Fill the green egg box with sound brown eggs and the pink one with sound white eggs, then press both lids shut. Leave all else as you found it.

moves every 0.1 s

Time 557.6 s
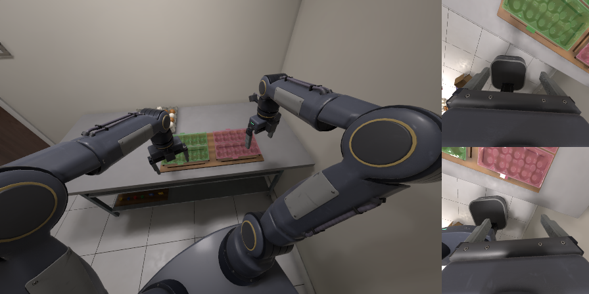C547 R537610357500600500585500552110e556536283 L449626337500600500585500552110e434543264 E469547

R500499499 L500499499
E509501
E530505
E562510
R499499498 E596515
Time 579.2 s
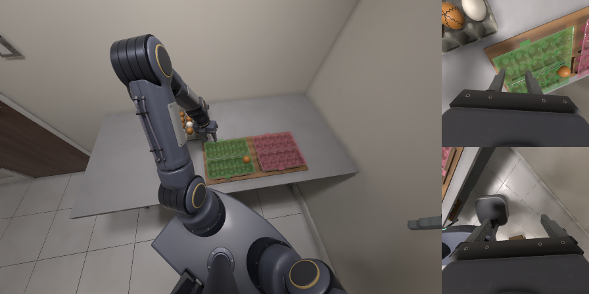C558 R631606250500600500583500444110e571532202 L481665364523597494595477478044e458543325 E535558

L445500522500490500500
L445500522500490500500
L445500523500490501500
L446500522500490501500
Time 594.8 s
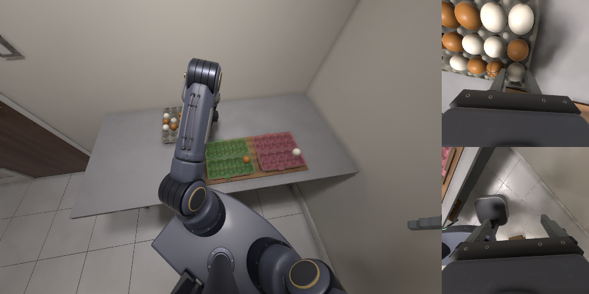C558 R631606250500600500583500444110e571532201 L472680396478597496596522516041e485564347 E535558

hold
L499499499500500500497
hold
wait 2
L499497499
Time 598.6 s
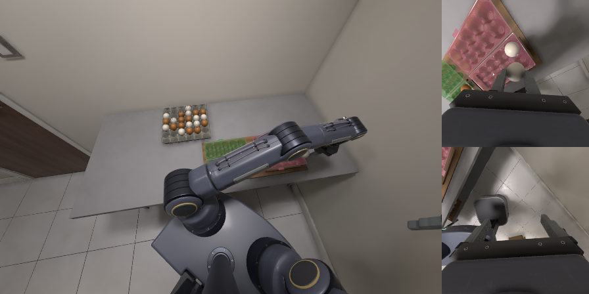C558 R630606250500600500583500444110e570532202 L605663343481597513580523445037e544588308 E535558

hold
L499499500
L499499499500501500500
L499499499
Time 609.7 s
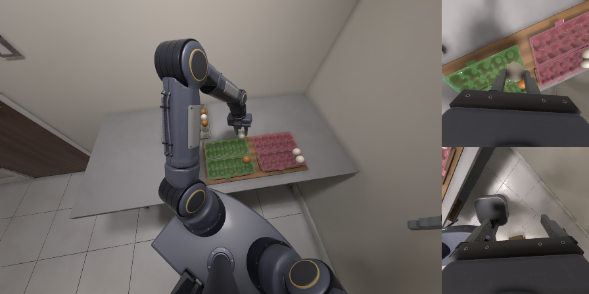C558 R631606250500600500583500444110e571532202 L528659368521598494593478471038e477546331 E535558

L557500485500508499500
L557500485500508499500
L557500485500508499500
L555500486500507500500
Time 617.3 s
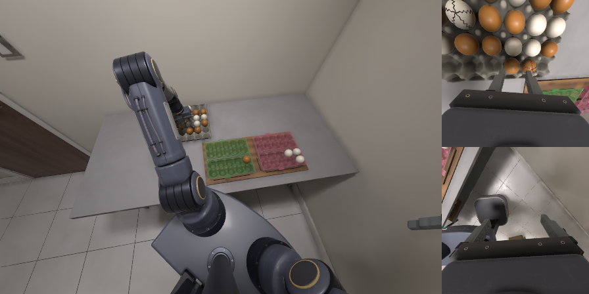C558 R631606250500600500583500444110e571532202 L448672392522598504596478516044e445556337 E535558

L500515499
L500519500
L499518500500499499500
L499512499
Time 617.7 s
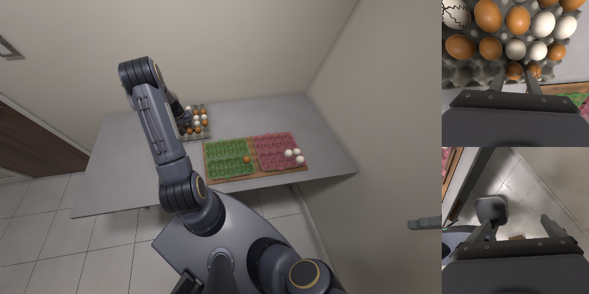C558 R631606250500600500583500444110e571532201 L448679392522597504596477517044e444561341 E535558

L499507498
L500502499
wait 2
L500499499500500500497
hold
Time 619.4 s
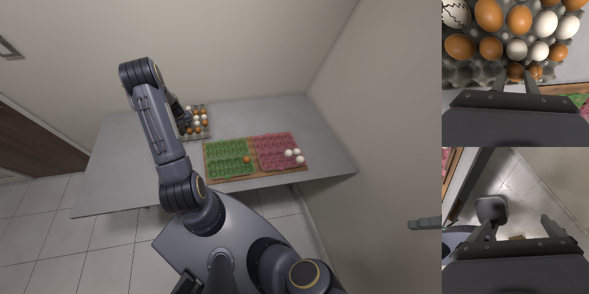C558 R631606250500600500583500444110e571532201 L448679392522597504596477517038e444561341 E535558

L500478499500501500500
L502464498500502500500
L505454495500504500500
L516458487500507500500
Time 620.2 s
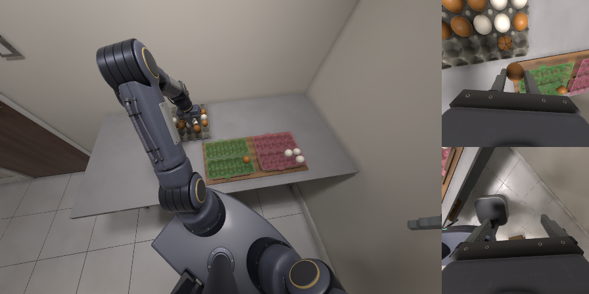C558 R631606250500600500583500444110e571532202 L466658380522597499597478497038e449545326 E535558

L546500466500512500500
L547500464500511500500
L547500464500511500500
L545501466500511499500
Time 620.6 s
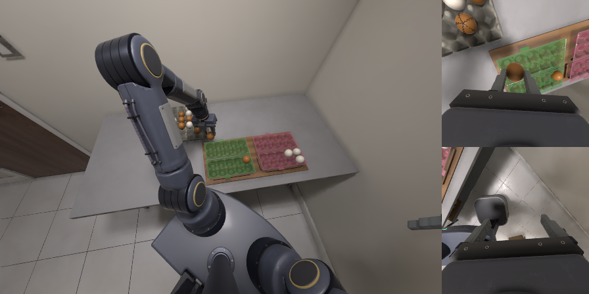C558 R631606250500600500583500444110e571532202 L485658366522598496596478481038e453541322 E535558

L546501466500511499500
L546500466500510500500
L546500465500510500500
L547500464499511500500
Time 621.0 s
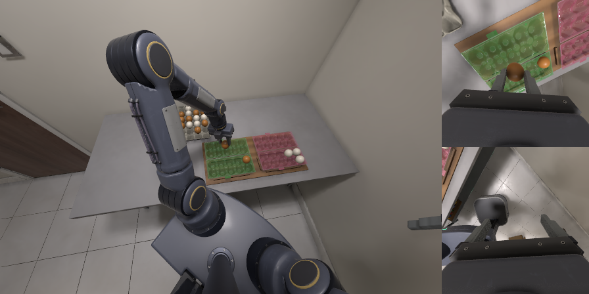C558 R631606250500600500583500444110e571532202 L505659352521598493592478467038e459540321 E535558

L545501466499511499500
L546501466500511499500
L544501466500511500500
L543502467500512500500
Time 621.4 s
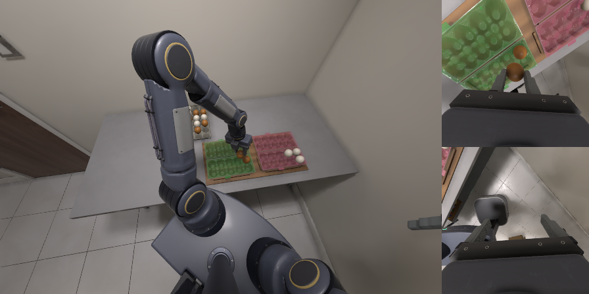C558 R631606250500600500583500444110e571532202 L524660338519598489585478452038e470540322 E535558

L537505472500511499500
L527509480500508499500
L516510487500505500500
L507507494
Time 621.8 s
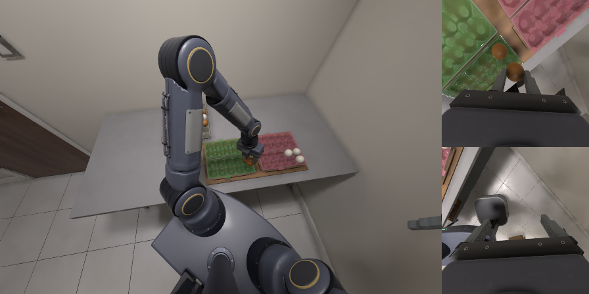C558 R631606250500600500583500444110e571532202 L534664331518598487580478444038e480542324 E535558

hold
hold
hold
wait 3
L498500500
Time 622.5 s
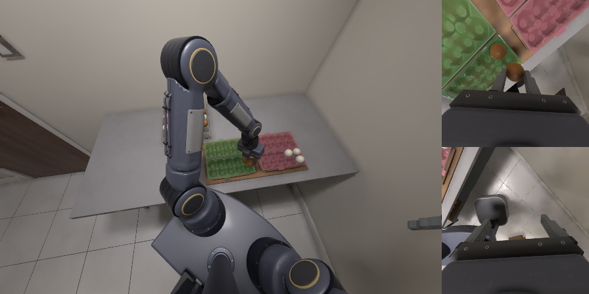C558 R631606250500600500583500444110e571532202 L534664331518598487580478444038e481542325 E535558

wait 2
L499499499
hold
L499503499
L499510499
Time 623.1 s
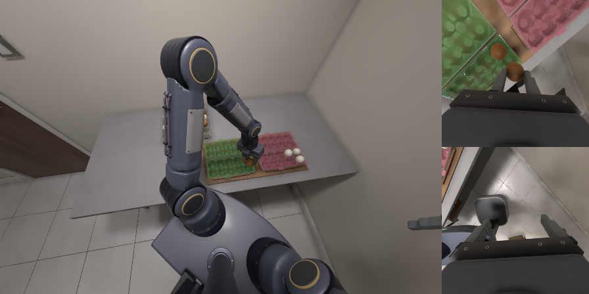C558 R631606250500600500583500444110e571532202 L534664331518598487580478444038e481542325 E535558

L499520499
L498529499
L498529499
L498524499
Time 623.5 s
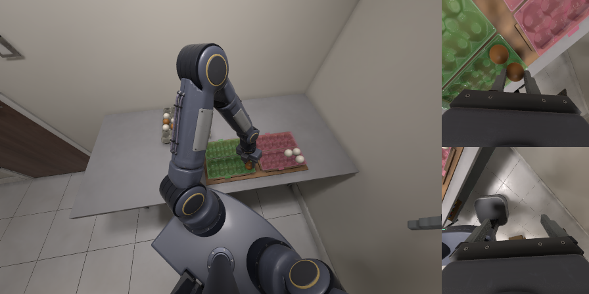C558 R631606250500600500583500444110e571532202 L534675331518598487580478444038e488548331 E535558

L499516499500500499506
hold
hold
hold
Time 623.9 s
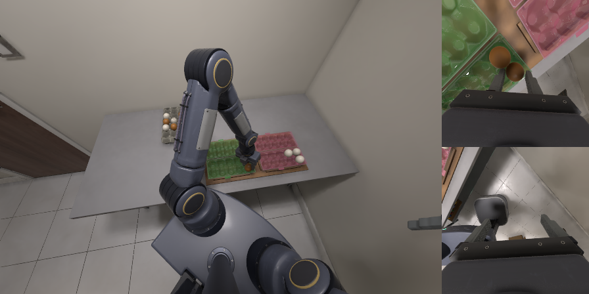C558 R631606250500600500583500444110e571532202 L534679331519597487579477444044e490551333 E535558

hold
hold
L499491500
L498481502
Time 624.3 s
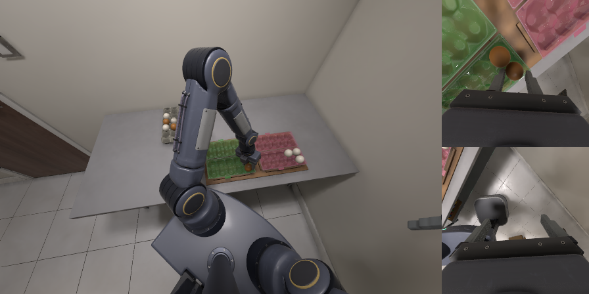C558 R631606250500600500583500444110e570532202 L534677331519597487579477444044e489550333 E535558

L493471510500498502500
L486467520500495503500
L479475531501491505500
L474487538502488507500
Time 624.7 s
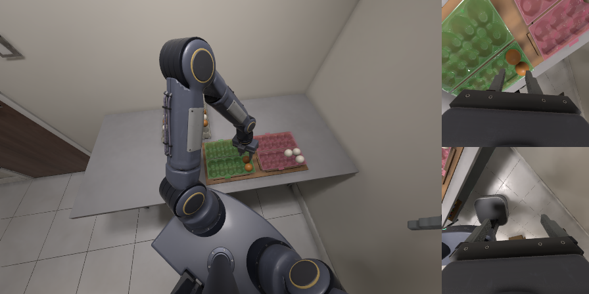C558 R631606250500600500583500444110e571532202 L528666341515598490585482451044e480543327 E535558

L472497542501489507500
L471499546501490506500
L468500547502491506500
L467500548502491506500
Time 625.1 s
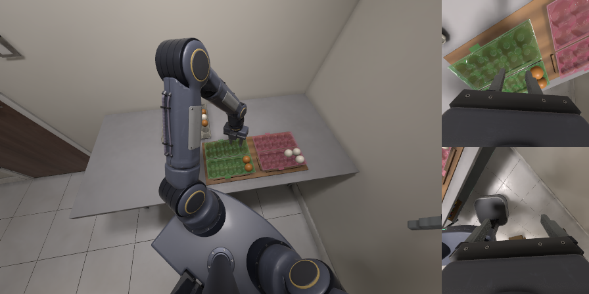C558 R631606250500600500583500444110e571532202 L515665359507599493593491464044e477545329 E535558

L468500548502491505500
L469500548502490505500
L469500547502491506500
L468499548502491506500
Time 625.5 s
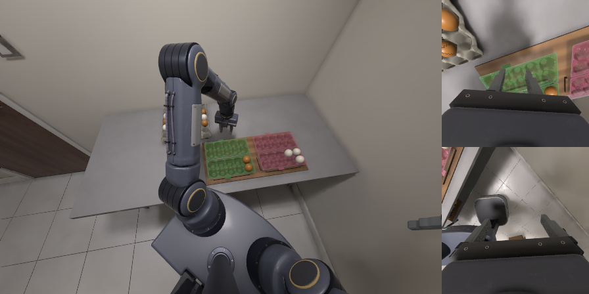C558 R631606250500600500583500444110e571532202 L502666379500600495597499476044e476549335 E535558

L468500548502491506500
L468500548502490506500
L469500547502490506500
L469499546502491505500
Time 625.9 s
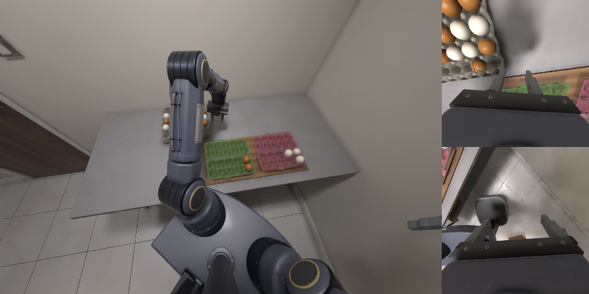C558 R631606250500600500583500444110e571532201 L489666399492600496599507490044e476556342 E535558

L468499547501491505500
L469499546501491505500
L470500546502490506500
L469500545503490507500
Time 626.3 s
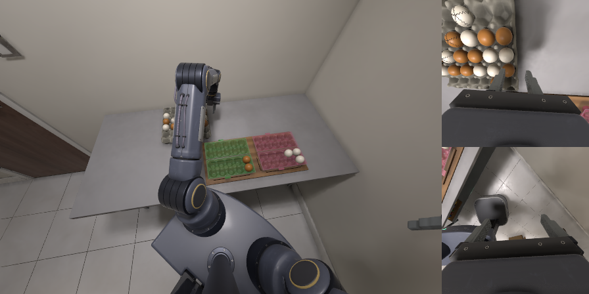C558 R631606250500600500583500444110e571532201 L476666418485599496599515504044e476568351 E535558

L471504542502490506500
L475508537502491505500
L483513526502493504500
L490514514502496503500
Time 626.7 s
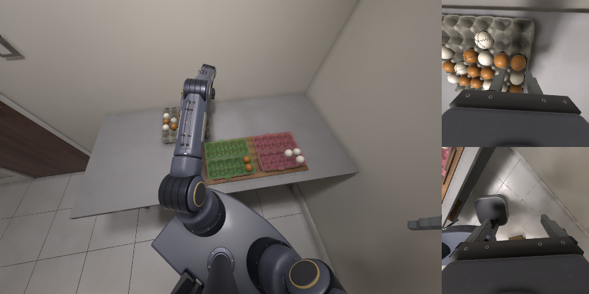C558 R631606250500600500583500444110e571532201 L467670431479598495596522516044e476586359 E535558

L496509505
hold
hold
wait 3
L501498499
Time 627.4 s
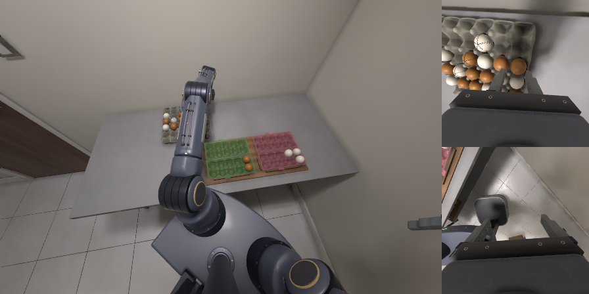C558 R631606250500600500583500444110e571532201 L466672432478597496596522516044e476590360 E535558

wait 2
L500499499
hold
L500500499
L499507499
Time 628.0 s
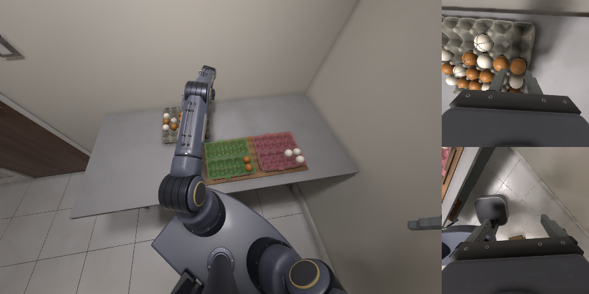C558 R631606250500600500583500444110e571532201 L466671432478597496596522516044e476590360 E535558

L499514499
L499519498500499500500
L499517498
L499513498
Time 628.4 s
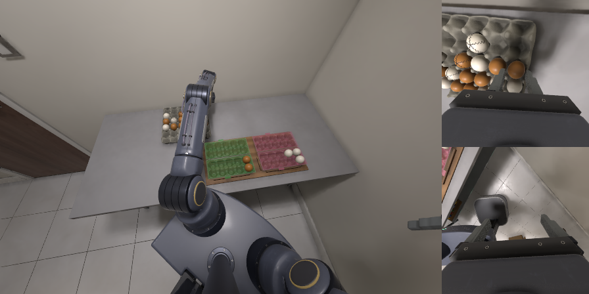C558 R631606250500600500583500444110e571532201 L466678432478597496596522517044e476593361 E535558

L499507499
hold
hold
L500499499500500500497
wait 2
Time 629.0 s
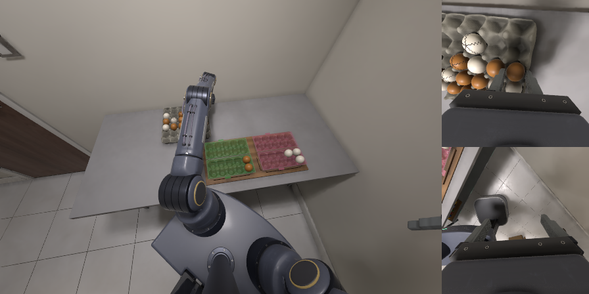C558 R631606250500600500583500444110e571532201 L466680432478597496596522517044e476595361 E535558

hold
L500499499500500500497
hold
L499499499500500500497
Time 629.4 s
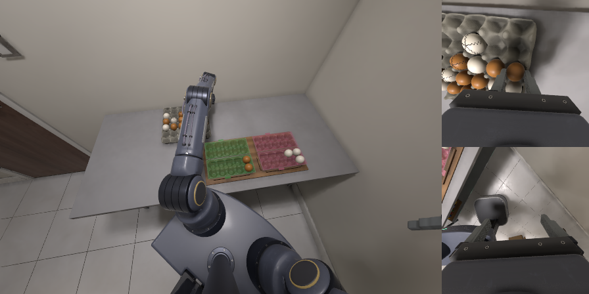C558 R631606250500600500583500444110e571532201 L466680432478597496596522517038e476595361 E535558

hold
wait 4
L499499498
hold
hold
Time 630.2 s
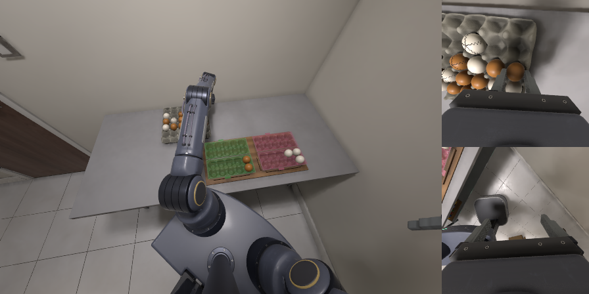C558 R631606250500600500583500444110e571532201 L466680432478598496596522517037e476595361 E535558

L499497498
L499493498
L499486499
L500477499
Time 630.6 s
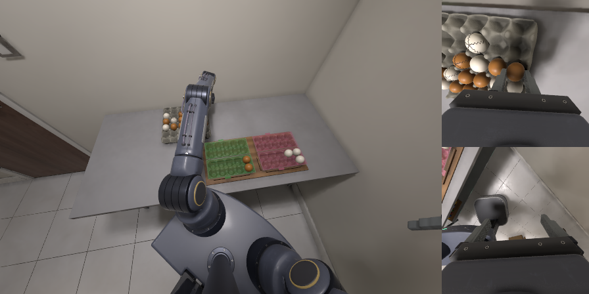C558 R631606250500600500583500444110e571532201 L466678432478597496596522517037e476593361 E535558

L502462497500502500500
L504451493500505500500
L511456481500508500500
L518469468500510500500
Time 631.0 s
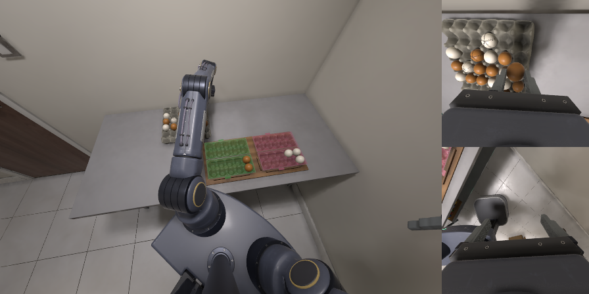C558 R631606250500600500583500444110e571532201 L468661429478597497597522511037e476579356 E535558

L524485457500512500500
L527494451500513500500
L528499449500512501500
L529500448500511500500
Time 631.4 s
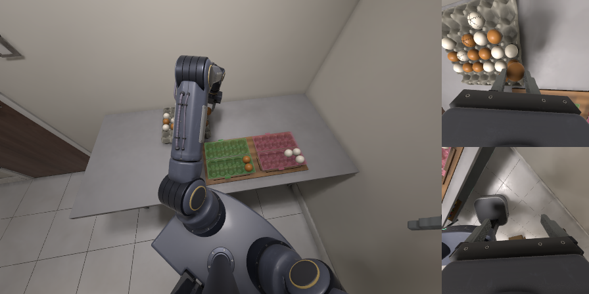C558 R631606250500600500583500444110e571532201 L479658410477597502597523494037e479559344 E535558

L528500449499510500500
L529501448499511500500
L529501449500511500500
L529501449500511500500
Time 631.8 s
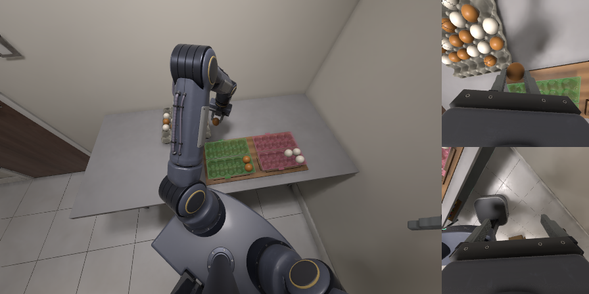C558 R631606250500600500583500444110e571532201 L491659390478597506595523479037e482548333 E535558

L528500449499510500500
L528500450499510500500
L529501449500511500500
L528501448500511500500
